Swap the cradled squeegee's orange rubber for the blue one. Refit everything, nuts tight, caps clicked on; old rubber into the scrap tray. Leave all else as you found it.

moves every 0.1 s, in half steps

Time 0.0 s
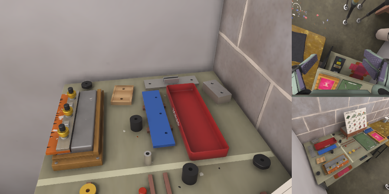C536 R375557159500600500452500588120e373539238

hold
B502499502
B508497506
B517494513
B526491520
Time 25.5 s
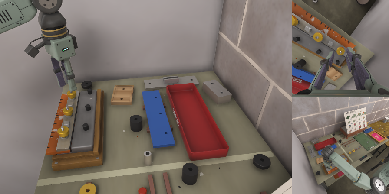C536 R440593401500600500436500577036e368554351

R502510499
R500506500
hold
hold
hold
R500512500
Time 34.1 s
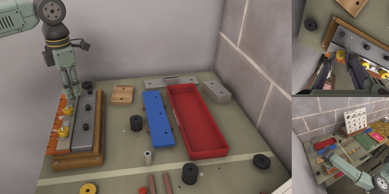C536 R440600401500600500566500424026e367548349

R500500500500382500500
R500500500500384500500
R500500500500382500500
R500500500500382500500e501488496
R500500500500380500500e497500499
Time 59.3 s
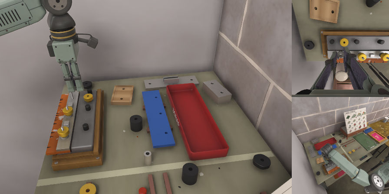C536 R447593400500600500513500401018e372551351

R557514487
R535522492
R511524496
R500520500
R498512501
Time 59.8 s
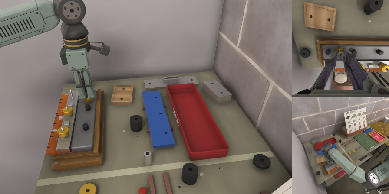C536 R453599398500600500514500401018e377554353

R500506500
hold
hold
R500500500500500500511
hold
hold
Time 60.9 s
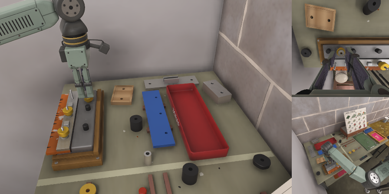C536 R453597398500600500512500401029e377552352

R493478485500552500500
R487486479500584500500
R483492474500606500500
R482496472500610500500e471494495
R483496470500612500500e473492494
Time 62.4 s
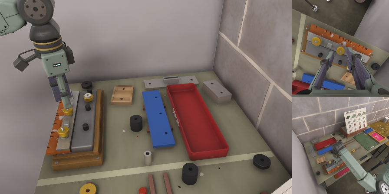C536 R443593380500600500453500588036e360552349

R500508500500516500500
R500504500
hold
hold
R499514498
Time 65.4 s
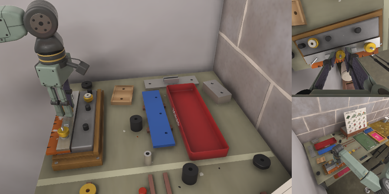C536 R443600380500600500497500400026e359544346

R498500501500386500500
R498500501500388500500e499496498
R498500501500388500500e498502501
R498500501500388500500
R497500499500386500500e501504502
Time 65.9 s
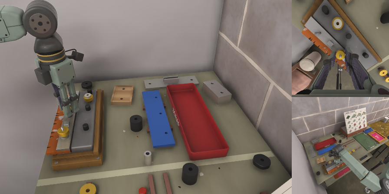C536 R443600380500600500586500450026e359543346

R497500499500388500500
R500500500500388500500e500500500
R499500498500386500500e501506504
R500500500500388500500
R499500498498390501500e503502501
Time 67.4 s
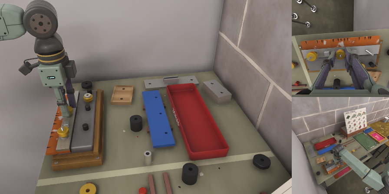C536 R443600380500600500504500600027e360539344

R500500500500618500500
R500500500500618500500e496536514
R500500500500618500500
R500500500500620500500
R500500500500620500500
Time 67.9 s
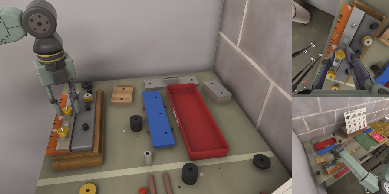C536 R442600380500600500592500540032e359548347

R500500500500616500500
R500500500500618500500
R501500502501616502500
R500502500500616500500
R500500500500616500500e501510502
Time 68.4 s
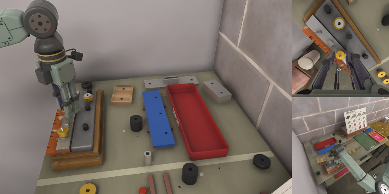C536 R443600380500600500577500436032e359554349

R500500500500620500500e499496498
R500500500500618500500
R501500502500616500500
R501502502500618500500e500498500
R500500500500618500500
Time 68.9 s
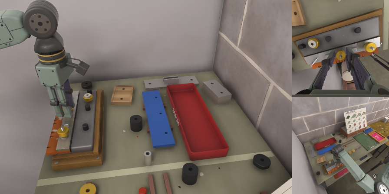C536 R443600380500600500475500403032e360555350

R499498498500618500500e498506501
R502502499500616500500e500502500
R502500499500618500500e499488496
R500498500500618500500
R500500500500618500500
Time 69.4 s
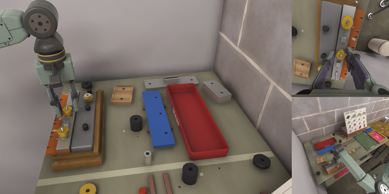C536 R443599380500600500402500480032e359555349

R500502500500620500500e499492498
R500500500500602500486
R499498498500520500500
R500502500500430500500
R500500500500388500500e499470492
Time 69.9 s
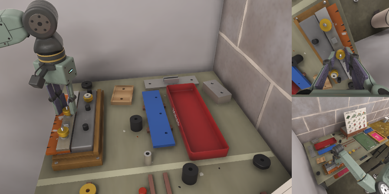C536 R443600380500600500402500518027e359553349

R500500500500384500500
R500500500500384500500
R500500500500380500500
R500500500500384500500
R500500500500382500500
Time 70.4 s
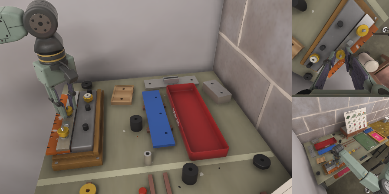C536 R443600380500600500441500420026e359545347

R500500500500382500500e499498498
R500500500500380500500
R500500500500382500500e498504501
R500500500500384500500e499506503
R500500500500384500500
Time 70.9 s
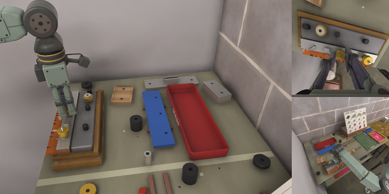C536 R443600380500600500546500411026e359544346

R500500500500380500500e500500500
R500500500500384500500
R500500500500382500500e499508503
R500500500500380500500e499506503
R500500500500382500500e499496498
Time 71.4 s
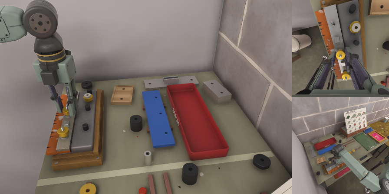C536 R443599380500600500600500503026e359544346

R500500500500382500500e500502500
R500500500500380500500
R500500500500382500500e500500500
R500500500500382500500e499504503
R500500500500382500500
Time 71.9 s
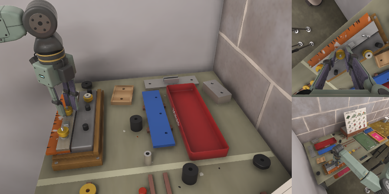C536 R443599380500600500542500591026e359544346

R500500500500388500500
R500500500500432500500
R500500500500476500500
R500500500500496500500
hold
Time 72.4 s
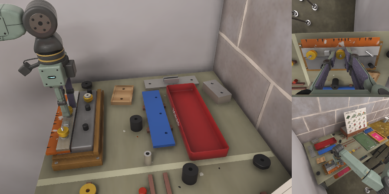C536 R443599380500600500489500599026e360540344

R500500500500508500510
R500500500500550500506
R500500500500594500500e498532511
R500500500500616500500
R500500500501616502500
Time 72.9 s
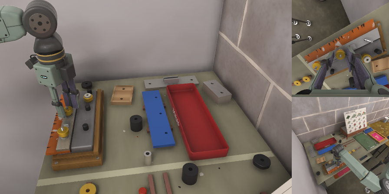C536 R443599380500600500546500589036e359545346

R500500500500620500500
R500500500500620500500
R498500501500620500500
R500500500500618500500
R500502500500618500500
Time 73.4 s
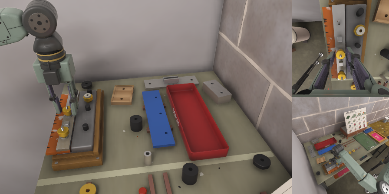C536 R443599380500600500600500497032e359552349

R501500502500620500500
R500500500500620500500
R500500500502620499500e500498500
R500500500500616500500
R500500500500616500500
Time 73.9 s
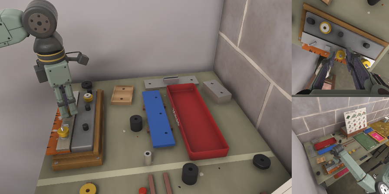C536 R442599380500600500541500409032e359555349

R503502501500618500500e499492498
R500500500500620500500
R499498498500616500500
R500502500500618500500e500500500
R501500502500620500500e499486496
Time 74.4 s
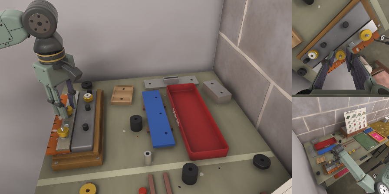C536 R443600380500600500445500416032e359555350

R500498500500620500500
R499500498500620500500
R502502499500618500500e499496498
R500500500500618500500
R500498500500600500486e500502500
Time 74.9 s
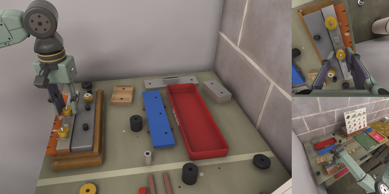C536 R443599380500600500403500525032e359555349

R500500500500518500500
R500500500500430500500
R500500500500390500500
R500500500500382500500
R500500500500382500500
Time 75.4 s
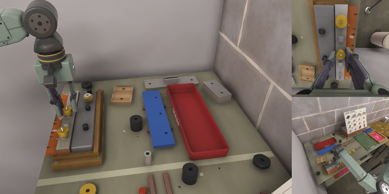C536 R443599380500600500403500474026e359551348

R500500500500382500500
R500500500500382500500
R500500500500382500500
R500500500500380500500
R500500500500382500500e500498500
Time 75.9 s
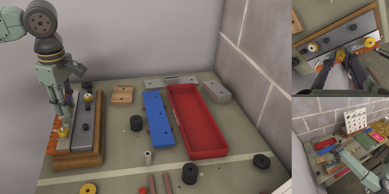C536 R443599380500600500481500402026e359543346

R500500500500382500500
R500500500500382500500e499506503
R500500500500380500500
R500500500500384500500e501494497
R500500500500382500500e498506501
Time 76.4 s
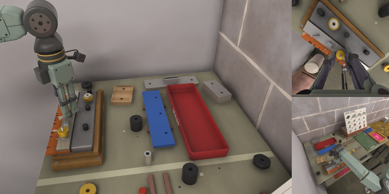C536 R442599380499600500580500440026e359543346

R500500500500382500500
R500500500500380500500e498502501
R500500500502382499500e499506503
R500500500502382499500e498502501
R500500500500382500500e500502500
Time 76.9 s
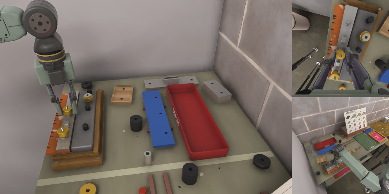C536 R443599380500600500589500545026e359544346

R500500500500380500500
R500500500500380500500
R500500500500380500500e499494498
R500500500500390500500e499506503
R500500500500432500500
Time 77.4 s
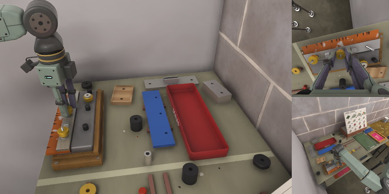C536 R443599380500600500509500600026e359542345

R500500500500478500500
R500500500500496500500
hold
R500500500500508500510
R500500500500550500506
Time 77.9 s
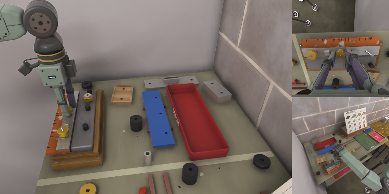C536 R443599380500600500492500600027e360542345

R500500500500594500500
R498500501500616500500
R500500500500620500500e498534511
R500500500500618500500
R500500500500618500500
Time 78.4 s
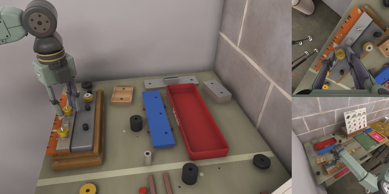C536 R443599380500600500573500569032e359549348

R500500500500620500500
R500500500500616500500
R501500502500616500500
R501500502500618500500
R498500501502620499500e497498499
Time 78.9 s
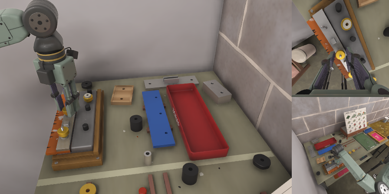C536 R443599380500600500589500454032e360555350

R500500500500618500500
R500500500500620500500
R502502499500616500500e499494498
R500500500500620500500
R500498500500620500500e503500501
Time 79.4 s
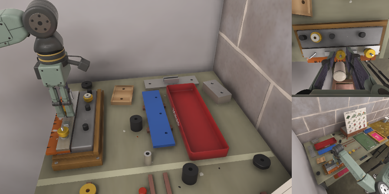C536 R443599380500600500497500400032e360554349

R500502500500618500500e500500500
R500500500500618500500e499492498
R500498500500616500500
R500500500500618500500
R502502499500618500500e499494498
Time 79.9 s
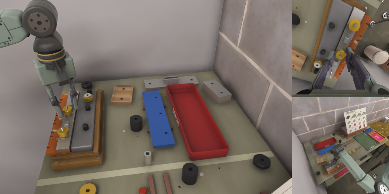C536 R443599380500600500414500449032e360556350

R502500499500620500500e499486496
R499498498500618500500
R498500501500602500486
R501502502500518500500
R500500500500430500500
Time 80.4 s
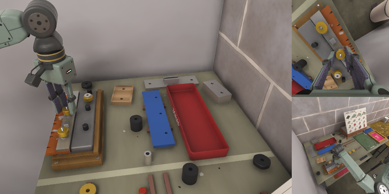C536 R443599380500600500407500537027e359556350

R500500500500390500500
R500500500500380500500
R500500500500382500500
R500500500500382500500
R500500500500380500500
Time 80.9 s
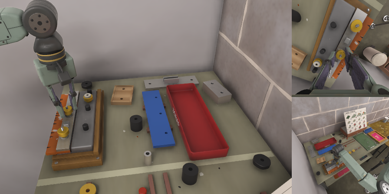C536 R443599380500600500424500435026e359549348

R500500500500384500500
R500500500500382500500
R500500500500382500500
R500500500500384500500e499496498
R500500500500380500500
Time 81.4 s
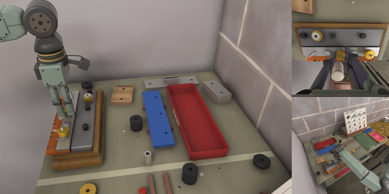C536 R443599380500600500524500403026e359544346

R500500500500380500500e498504501
R500500500500382500500e498504501
R500500500500380500500e498504501
R500500500500382500500e498504501
R500500500500382500500
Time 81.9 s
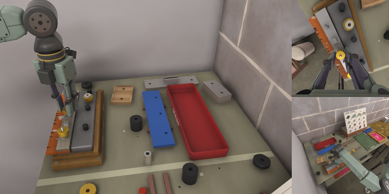C536 R442599380500600500598500481026e359544346

R500500500502384499500e500500500
R500500500502382499500e498502501
R500500500500382500500e501504502
R500500500500380500500e501504502
R500500500500382500500
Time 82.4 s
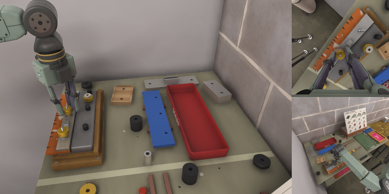C536 R443599380500600500569500572026e359544346

R500500500500382500500
R500500500500390500500
R500500500500430500500
hold
hold
